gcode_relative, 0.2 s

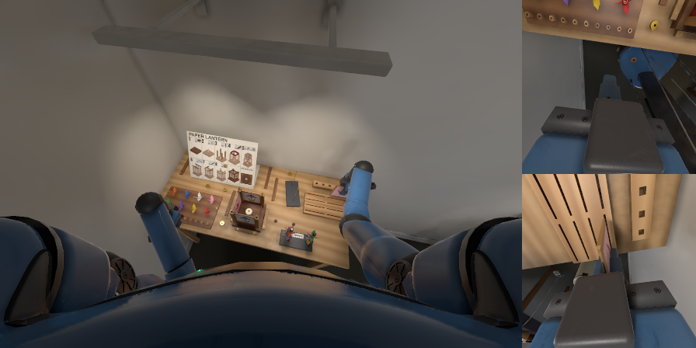R 526 -445 112, 0 0 -100, 97 -22 0, 8. L 319 360 217, 0 1 -100, -28 -96 0, 0. Base. Camera 99 0 965, 54 0 -84, 0 -100 0

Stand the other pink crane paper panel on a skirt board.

T1 G91 G1 X-10.9 Y19.9 Z8.8 A0.0 B0.1 C-4.0 S0.0
T2 G91 G1 X0.0 Y0.0 Z0.0 A0.0 B0.0 C0.0 S0.2
